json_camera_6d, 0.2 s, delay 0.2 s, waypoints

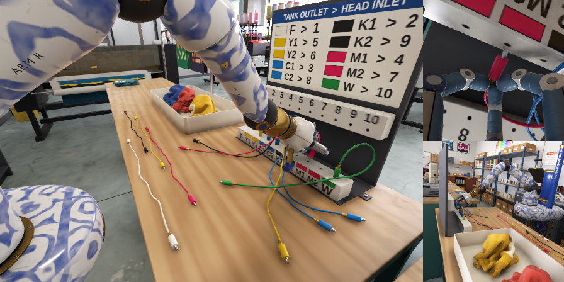R 300 12 591, 78 29 56, -39 -48 78, 3, tips 0 -14 133, 11 6 132, 0 2 133. Base. Camera 1190, -3 -90 -44
{"arm": {"position": [0.300, 0.012, 0.591], "rotation": [-0.494, 0.831, 0.257, -0.395, -0.478, 0.785], "gripper": 0.003, "thumb": [0.000, -0.014, 0.133], "index": [0.011, 0.006, 0.132], "middle": [0.000, 0.002, 0.133]}, "base": [0.000, 0.000, 0.000]}

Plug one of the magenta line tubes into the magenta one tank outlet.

{"arm": {"position": [0.299, 0.017, 0.593], "rotation": [-0.493, 0.831, 0.257, -0.396, -0.477, 0.785], "gripper": 0.001, "thumb": [0.000, -0.010, 0.131], "index": [0.008, 0.005, 0.129], "middle": [0.003, -0.002, 0.130]}, "base": [0.000, 0.000, 0.000]}
